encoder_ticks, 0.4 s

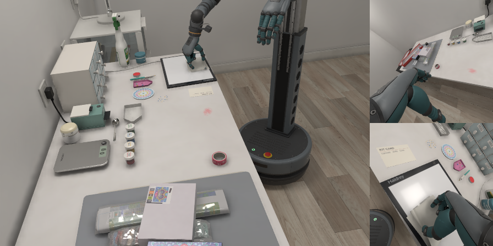R joints -14 46 -5 114 32 -79 43, 306 -297 776, -35 14 -93, 86 -35 -38, 34, tips 15 14 124, 15 81 126, 6 43 74, -10 40 66, -22 39 60. L joints 86 51 -76 115 60 -85 63, 478 150 1049, 0 0 -100, -100 0 0, 96, tips 15 12 123, 21 -106 124, 4 -106 125, -13 -107 122, -28 -104 102. Torso joints 761. Camera 1471 609 1459, -61 -54 -58, -61 78 -9
1885,2567,1994,3346,2410,1151,2539,34,15,14,124,15,81,126,6,43,74,-10,40,66,-22,39,60,3030,2625,1186,3361,2726,1086,2764,96,15,12,123,21,-106,124,4,-106,125,-13,-107,122,-28,-104,102,761

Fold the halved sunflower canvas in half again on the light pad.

1840,2579,2001,3358,2388,1231,2500,30,15,15,124,15,78,125,6,43,73,-11,40,66,-21,39,59,3030,2625,1186,3361,2727,1086,2765,96,15,12,123,21,-106,124,4,-106,125,-13,-107,122,-28,-104,102,761
